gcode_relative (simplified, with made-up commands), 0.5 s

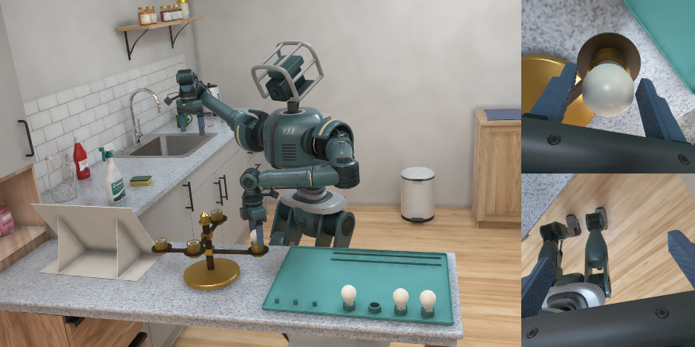R 330 -261 437, 0 0 -100, 0 -100 0, 110. L 457 204 153, -1 0 -100, 41 91 0, 58. Base. Camera 1530 1430 920, -64 -70 -32, -72 69 -9

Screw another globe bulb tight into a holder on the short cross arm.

T2 G91 G1 X-0.7 Y4.7 Z43.1 A0.0 B0.0 C4.3 S59.5
